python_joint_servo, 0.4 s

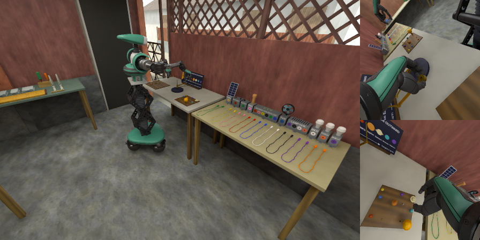R joints 96 77 -98 113 -114 57 -138, 500 -316 1071, 0 0 -100, 100 2 0, 20, tips 15 22 125, 15 72 125, 6 43 74, -10 40 66, -21 39 60. L joints 32 46 -27 92 89 -87 -68, 445 218 967, 0 -4 -100, 2 100 -4, 15, tips 15 -31 124, 24 -61 125, 7 -61 125, -10 -43 56, -22 -42 51. Torso joints 360. Base. Camera -320 -1976 1659, 34 78 -53, 92 -40 -1
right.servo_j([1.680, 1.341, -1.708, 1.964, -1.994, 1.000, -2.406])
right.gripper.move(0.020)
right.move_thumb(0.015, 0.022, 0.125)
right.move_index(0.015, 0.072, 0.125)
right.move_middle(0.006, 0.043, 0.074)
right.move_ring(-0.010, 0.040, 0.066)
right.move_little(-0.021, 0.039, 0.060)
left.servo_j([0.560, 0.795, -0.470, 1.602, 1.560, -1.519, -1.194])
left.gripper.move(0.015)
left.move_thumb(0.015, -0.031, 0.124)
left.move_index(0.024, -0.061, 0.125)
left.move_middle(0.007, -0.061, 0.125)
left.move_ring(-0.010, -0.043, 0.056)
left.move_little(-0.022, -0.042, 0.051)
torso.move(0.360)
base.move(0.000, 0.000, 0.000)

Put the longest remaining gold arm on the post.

right.servo_j([1.680, 1.342, -1.708, 1.965, -1.993, 1.000, -2.406])
right.move_thumb(0.015, 0.023, 0.125)
right.move_index(0.015, 0.072, 0.126)
right.move_middle(0.006, 0.043, 0.075)
right.move_ring(-0.010, 0.041, 0.065)
right.move_little(-0.021, 0.039, 0.059)
left.servo_j([0.780, 0.543, -0.608, 1.420, 1.436, -1.525, -1.114])
left.gripper.move(0.000)
left.move_thumb(0.018, -0.054, 0.115)
left.move_index(0.022, -0.049, 0.121)
left.move_middle(0.006, -0.050, 0.120)
left.move_ring(-0.011, -0.042, 0.056)
